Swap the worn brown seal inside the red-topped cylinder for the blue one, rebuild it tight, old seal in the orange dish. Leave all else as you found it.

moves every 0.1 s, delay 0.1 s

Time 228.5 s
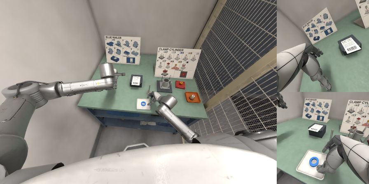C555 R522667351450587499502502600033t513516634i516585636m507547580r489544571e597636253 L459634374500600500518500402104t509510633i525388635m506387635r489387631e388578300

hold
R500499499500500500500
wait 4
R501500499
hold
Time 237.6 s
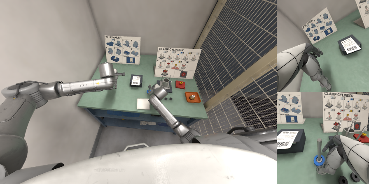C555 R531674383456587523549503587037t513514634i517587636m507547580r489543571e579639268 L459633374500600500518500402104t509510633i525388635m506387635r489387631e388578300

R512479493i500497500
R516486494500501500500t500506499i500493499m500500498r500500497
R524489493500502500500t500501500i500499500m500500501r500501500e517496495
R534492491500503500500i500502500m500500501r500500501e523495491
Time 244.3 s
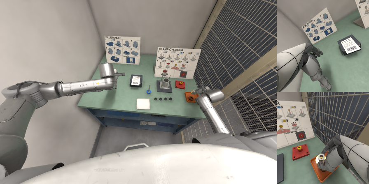C555 R622656369469587539581502559016t515527634i517570635m507548568r489546560e619624245 L458634374500600500518500402104t509510633i525388635m506387635r489387631e387578300

R453470507500491501500t501509498i501491498e503498518
R450477507500490501500t501507498i501494498e501499520
R448483507500489500500t500506499i500496499m500500501r500500501e496502522
R446488507500489500500t500504499i500497499m500499503r500499503e491505523
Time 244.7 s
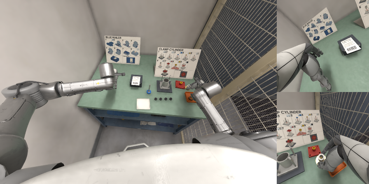C555 R603643371465587535573502568016t515527634i517570635m507548568r489546560e620624252 L458634374500600500518500402104t509510633i525388635m506387635r489387631e387578300

R445491508500489501500t501507499i501495499m500499503r500499503e488506524
R445495508500490501500t501510498i502492498m500500501r500500501e486506524
R445498507500490501500t501511497i502490497m500501499r500501499
R445500507500490500500t501511497i501490497m500501498r500501498
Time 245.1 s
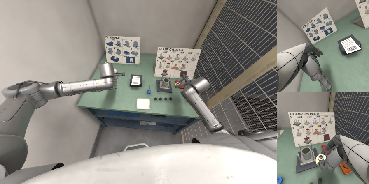C555 R580640374460587529562502579015t515527634i517571635m507547571r489545563e615626261 L458633374500600500518500402104t509510633i525388635m506387635r489387631e387578300

R445502507500491500500t501512497i501489497
R446505507500492501500t501513497m500500499
R447507507500493501500t501513497i501490498m500500499r500500499e476507521
R451507506500494500500
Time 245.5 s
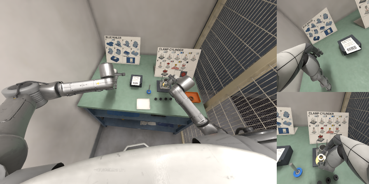C555 R556642377456587523551502586016t515527634i517570635m507548569r489546561e605630270 L459634374500600500518500402104t509510633i525388635m506387635r489387631e387578300

R458506505501496500500
R468505503501497501500
R479503501t501511498i501491498
R490501500t501510498i501493498
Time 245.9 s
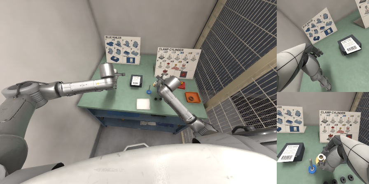C555 R538645379455587521545502589016t515527634i517570635m507548568r489546560e595633275 L459634374500600500518500402104t509510633i525388635m506387635r489387631e388578300

Rt501509498i500494498
R500499499t501507499i500495499m500500501r500500501
Rt501506499i500496499m500500503r500499502
Rt501509498i501493498
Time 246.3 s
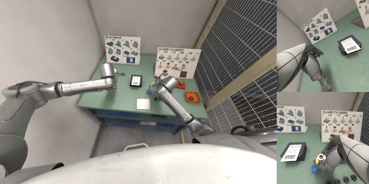C555 R536645380454587521545502589016t515527634i516570635m507548568r489546560e593633276 L459634374500600500518500402104t509510633i525388635m506387635r489387631e387578300

Rt501507499i501494499
Rt501506499i501496499r500500502
Rt501507499i501494499
Rt501505499i501495499m500499501
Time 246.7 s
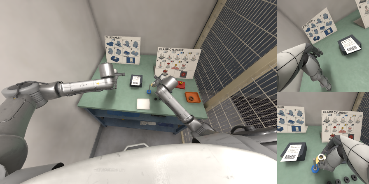C555 R536645380454586521545502589016t515527634i517571635m507548571r489545563e593633276 L459634374500600500518500402104t509510633i525388635m506387635r489387631e388578300

Ri500496499m500499502
Rt501504499i500497499m500499502r500499501
R501499499t501503499m500500503r500499502
Rr500499502
Rt501508499i501493499
Rt501512497i501489497m500500498r500501498
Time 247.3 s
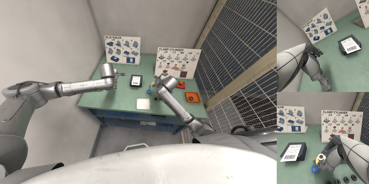C555 R536646380454586521545502589016t515527634i516571635m507547574r489544566e593633276 L459634374500600500518500402104t509510633i525388635m506387635r489387631e387578300

Rt501512497i501488497m500500497
R500499498t501511498i501490498m500500497r500501497
R501499497t501511498i501491498m500500497r500501497
R502500495499500500500t501510498i501492498
R504501493t501508499i501495499m499501498
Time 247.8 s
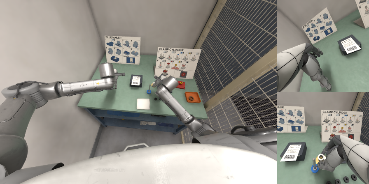C555 R536646379454587521545502589015t515527635i516570635m508547570r489546562e594633275 L459634374500600500518500402104t509510633i525388635m506387635r489387631e388578300

R505502490499500500500t501507499i501496499m499501501r500500501
R506504488499500501500t501506499i500497499m500500503r500499502
R507507486498500501500t501505499m500499504r500499503
R508510485497500501500t501504499i500497499m500499504r500499504e509500490
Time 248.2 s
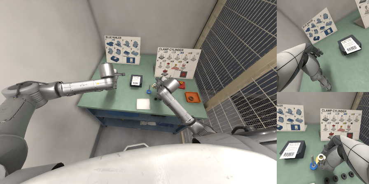C555 R538647376454587519545504589016t515527635i516571635m507548570r489546562e595633272 L459634374500600500518500402104t509510633i525388635m506387635r489387631e388578300

R508513486496500502500t501503499m500500503
R507516487495500502500m500500503r500499503
R507518488495500502500t501504499i501495499
R506520489495500503500t501509498i501491498m500501500r500499500
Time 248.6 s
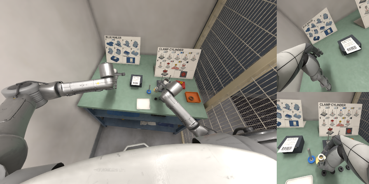C555 R541653370452586515545510589016t515527634i516571635m507547575r489545566e599633267 L459633374500600500518500402104t509510633i525388635m506387635r489387631e387578300

R505521491496500503500t501513497i501488497m500500497r500500497
R504523493496500502500t501513497
R503522495496500501500t501513497i502489497m500500497r500501497
R502520496497500501500t501512498i501490498m500500497r500501497
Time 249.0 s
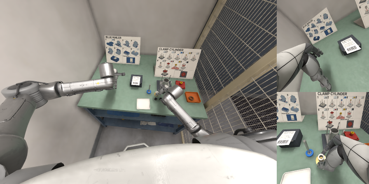C555 R544662367449585509544518588015t515527634i516570635m507547573r489544565e600634262 L459633374500600500518500402104t509510633i525388635m506387635r489387631e387578300

R501517497498500501500t501510498i501492498m500500497e501499499
R501514498499500501500t501509498i501493499m500501498r500501498
R501511499t501507498i501495499r500501500
R500508499t501506499i501496499m500501501r500500501
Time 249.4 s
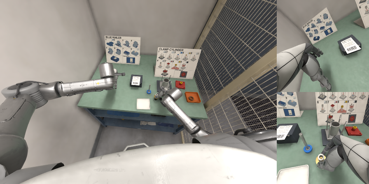C555 R544670366447585505544522587015t515527635i516570635m507547569r489545562e600634261 L459634374500600500518500402104t509510633i525388635m506387635r489387631e387578300

R500505499t500505499i500496499m500500503r500499503
R500503499500500500500t500504499i500497499m500499504r500499503
Rm500499504r500499503
Rt500503499m499500504r500499503
